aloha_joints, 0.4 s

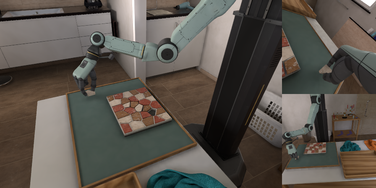R joints 29 32 71 32 -82 -58, 696 -207 55, 2 0 -100, 87 50 1, 15, tips 19 31 149, 21 77 150, 8 53 78, -13 50 70. Torso joints 593. Base. Camera 713 590 554, -30 -77 -57, -93 37 -1
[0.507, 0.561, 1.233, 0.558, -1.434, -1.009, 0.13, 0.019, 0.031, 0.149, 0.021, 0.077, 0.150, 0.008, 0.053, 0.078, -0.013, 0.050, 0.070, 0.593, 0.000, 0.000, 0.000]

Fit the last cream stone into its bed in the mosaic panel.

[0.444, 0.338, 1.611, 0.423, -1.434, -0.667, 0.00, 0.021, 0.047, 0.145, 0.024, 0.061, 0.146, 0.008, 0.054, 0.076, -0.013, 0.051, 0.068, 0.593, 0.000, 0.000, 0.000]
